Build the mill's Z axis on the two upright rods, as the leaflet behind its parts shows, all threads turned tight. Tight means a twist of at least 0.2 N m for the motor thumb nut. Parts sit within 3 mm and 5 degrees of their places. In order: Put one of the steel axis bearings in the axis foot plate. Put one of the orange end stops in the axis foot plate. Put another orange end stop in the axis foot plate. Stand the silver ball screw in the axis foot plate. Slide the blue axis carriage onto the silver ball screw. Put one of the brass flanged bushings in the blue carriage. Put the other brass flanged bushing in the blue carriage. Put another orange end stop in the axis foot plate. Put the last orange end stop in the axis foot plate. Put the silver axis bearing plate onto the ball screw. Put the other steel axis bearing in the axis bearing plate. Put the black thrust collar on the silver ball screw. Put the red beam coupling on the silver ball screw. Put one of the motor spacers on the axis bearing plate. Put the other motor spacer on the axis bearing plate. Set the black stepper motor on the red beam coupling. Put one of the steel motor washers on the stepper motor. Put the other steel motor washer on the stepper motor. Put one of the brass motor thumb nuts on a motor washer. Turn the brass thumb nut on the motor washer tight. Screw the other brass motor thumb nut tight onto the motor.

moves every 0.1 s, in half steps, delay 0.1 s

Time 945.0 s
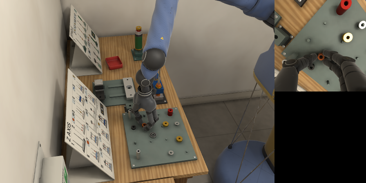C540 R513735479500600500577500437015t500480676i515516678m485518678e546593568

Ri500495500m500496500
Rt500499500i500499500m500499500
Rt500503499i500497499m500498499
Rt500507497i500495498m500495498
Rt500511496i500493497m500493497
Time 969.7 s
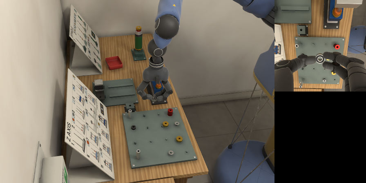C540 R524704497499600500600501509017t500478658i515517660m485518661e554581600

R508422584500516497500
R508420584502516499500
R508420584502514499500
R509422583502514499500e548468571
R509424586503516498500e551470569
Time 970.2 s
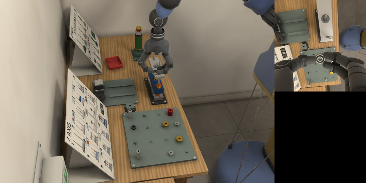C540 R526684520499600499600500495017t500478658i515517660m485518661e566572623

R509432586503518498500e550476567
R507466587502522499500e551476562
R507506580503524500500e541486555
R507550552503522500500e509518538
R503576525502518499500e483542520
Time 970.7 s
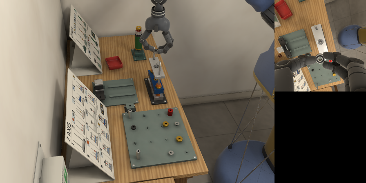C540 R527676542499600500597500477017t500478658i515517660m485518661e576569638

R500570507502514499500
R502546499
R506518498501504502500
hold
R503496498500500500500
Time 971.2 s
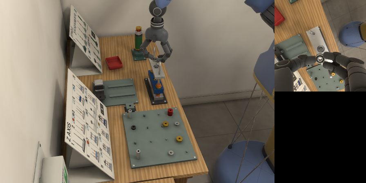C540 R527690544500600500595500468017t500478658i515517660m485518661e573575639

hold
R502498499
R505502506501500502500
R508508514504500505500
R509516516
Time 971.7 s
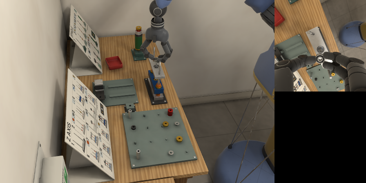C540 R528691545499600501595501468017t500478658i515517660m485518661e573575640

R510522513504500502500
R508524507
R503524500500500500500
R502526499496500498500e493518508
R502528499495500496500
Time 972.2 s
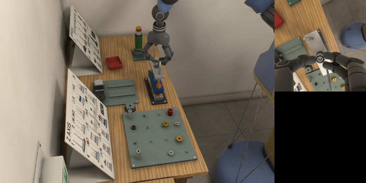C540 R529697547498600502595502469017t500478658i515517660m485518661e571578641

R500524497
R502520499t500503499i500496498m500496498
Rt500501499i500499499m500499499
R503502498t500499500i500501500m500501500
Rt500498500i500503500m500503500
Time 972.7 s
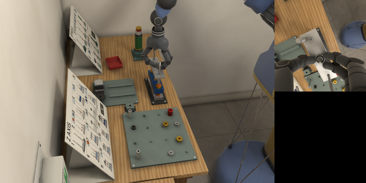C540 R528702547500600500595500469017t500477658i515517660m485518660e570581642

Rt500496500i500504500m500504500
Rt500495500i500505500m500505500
Rm500505501
Rt500497500i500504501
Rm500503501
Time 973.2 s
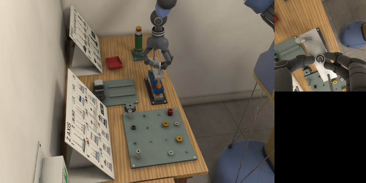C540 R528703547500600500595500469026t500473658i515521660m485522660e570581642

Rt500498501m500503502
Ri500502501
Rt500499501m500503502
hold
R503496498
R503486498t500500501i500501502
R500470500t500501500i500500501
R486446505t500503500i500501500m500501500
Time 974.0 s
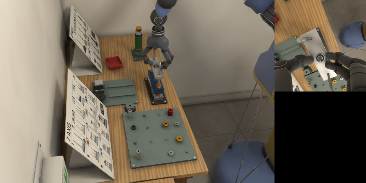C540 R528700547500600500595500469031t500471659i515524661m485525662e571580642

R468434511500498500500i500499499m500498499
R440442517500494500500t500503499i500497498m500496498e510478493
R416464520500492500500t500503500i500499499m500498499e496488481
R408484501500492500500t500502499i500498499m500498499e477498459
R417504475501490502500t500503499i500498499m500497499e461506441
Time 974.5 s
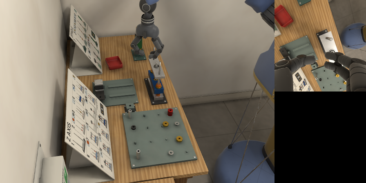C540 R511689551501600499596499473024t500476658i515522660m485523660e571576639

R440522440501490502500t500501500i500501500m500500499e454512427
R466536418501492502500m500501500e450518423
R485546406501492502500t500499501e450526423
R494550402500492503500e452528426
R499552401500494503500
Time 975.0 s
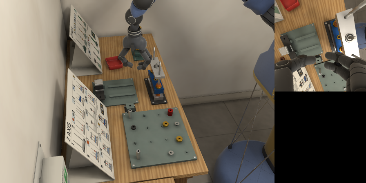C540 R502699530501600500598499481024t500476659i515522660m485522660e559580618

R498550404500494503500
R498552404500494503500
R497550402498494501500e465536419
R497548402498492501500e468534414
R498548404498492501500e470538413
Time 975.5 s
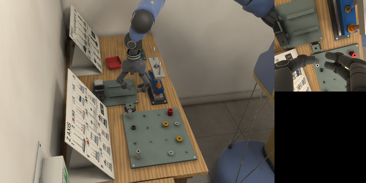C540 R501713505501600501599500487024t500476659i515523660m485523660e550587595

R498550404498494501500e471542414
R497550405498494501500
R498548410500494503500
R498544417500494503500
R501530437498496501500
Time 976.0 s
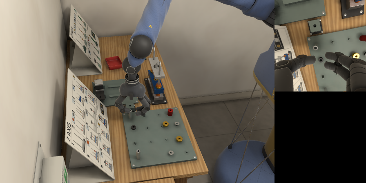C540 R500726481500600501600500493024t500476659i515523660m485523660e544597572

R500518460498498501500
R501506482
hold
hold
hold
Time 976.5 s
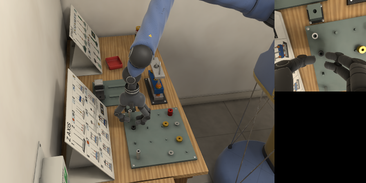C540 R500729475500600500600500494024t500476659i515523660m485523660e544600568

R502512499
R503530498
R504544499e492530489
R504546499e492530489
R504536499
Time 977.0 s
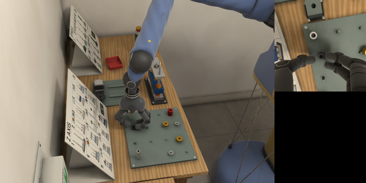C540 R500737475500600500600500494024t500476659i515523660m485523660e542605566

R502522499
R502508499
hold
hold
Rt500505501i500496501m500496501
R503502500
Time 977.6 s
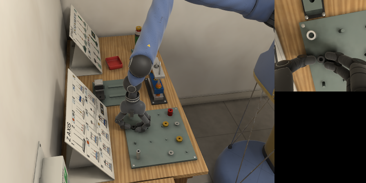C540 R500740475500600500600500494024t500476658i515523659m485523660e542607566

Ri500496500m500495500
Rt500503500i500495500m500495500
Rt500503500i500495500m500495500
Rm500495500
Rt500498500i500501500m500495500
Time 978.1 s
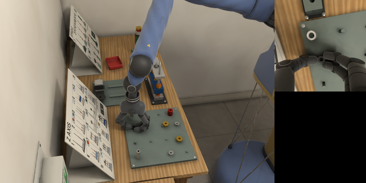C540 R500740475500600500600500494011t500482658i515516660m485515660e542607566

Rt500499500i500500501m500501500
Rt500501500i500499500m500500499
Rt500503499i500497499m500499499
Rt500504498m500497499
Ri500496499
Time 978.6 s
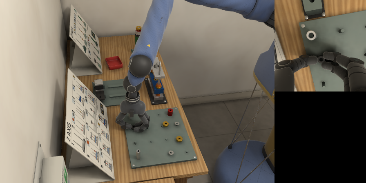C540 R500740475500600500600500494011t500482658i515516659m485514659e542607566

hold
hold
R502488499
R501472502
R505454514
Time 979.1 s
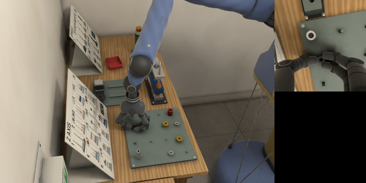C540 R500739475500600500600500494010t500483657i515515660m485514659e542605567

R510442530500502500500
R513432550500504500500
R516428568500506500500e517452567
R517426577502506499500
R518426578502506499500
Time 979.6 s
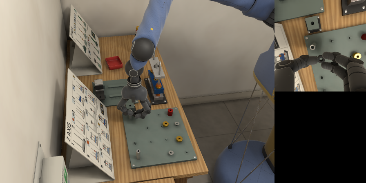C540 R502723488499600500600501491009t500483657i515515660m485514659e546593583

R518426578502506499500
R518426578502506499500
R518426578500506497500e532460576
R518426578500508497500e535460574
R518426578502508499500e538462571
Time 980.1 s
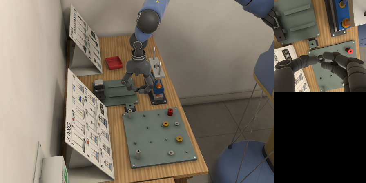C540 R506704509500600499599500485009t500483657i515515660m485514659e555581605

R517426577502506499500e540464570
R518424578502506499500
R518424578502506499500
R523430578502506499500t500503500i500496498m500497499
R526438575502508499500
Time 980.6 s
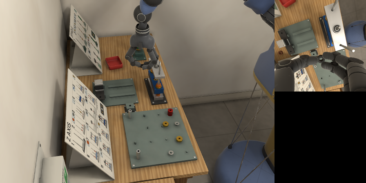C540 R511685531499600499598501479009t500483657i515515660m485514659e567572626

R540466567502510499500e539490563
R555498554502512499500e531502559
R560534527502510499500e511520542
R554554502502508499500t500504498i500496498m500496498e493530520
R540552490
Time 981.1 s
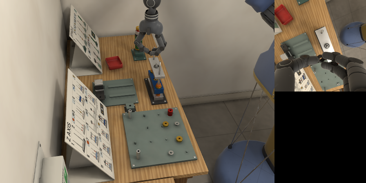C540 R523684544499600500595501470008t500483658i515515660m485513660e573574639

R524534489
R514514495
R506502498500502500500
hold
hold
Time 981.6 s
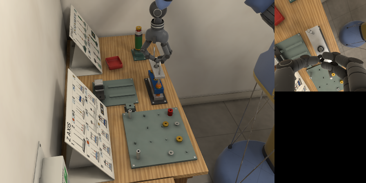C540 R527691543500600500595500468008t500484658i515515660m485513660e572576639

hold
hold
hold
R503496498
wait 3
R503498500497500490500
R504500505493500480500
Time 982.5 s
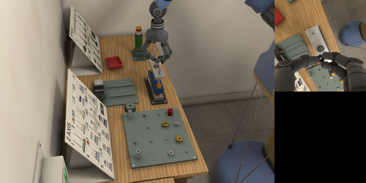C540 R527691543500600500595500468008t500484658i515515660m485513660e571577639

R503504510490500473500
R502506513488500467500
R501504512488500464500e482528496
R502506509488500464500e479524488
R503510508491500472500e479524488
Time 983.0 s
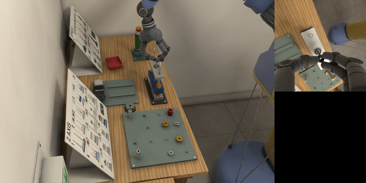C540 R528692546528595491591470470008t500484658i515515660m485513660e568583640

R505514506494500482500
R505518504
R503518500501500502500t500503499i500495497
R504512499506500515500
R505506496511500529500
